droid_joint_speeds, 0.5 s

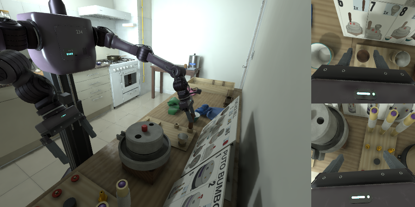R joints 66 78 -79 117 -52 -20 -74, 505 -292 223, 49 13 -87, 26 -97 0, 110. L joints 68 27 -81 44 -49 -19 -80, 719 261 111, 43 2 -90, 5 -100 0, 58. Torso joints 844. Base. Camera 887 -483 537, -45 79 -42, 87 49 1

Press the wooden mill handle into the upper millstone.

[0.00, 0.00, 0.00, 0.00, 0.00, 0.00, 0.00, 0.00, -0.01, -0.03, 0.00, -0.06, 0.02, 0.02, -0.02, 0.84, 0.000, 0.000, 0.000, 0.000]
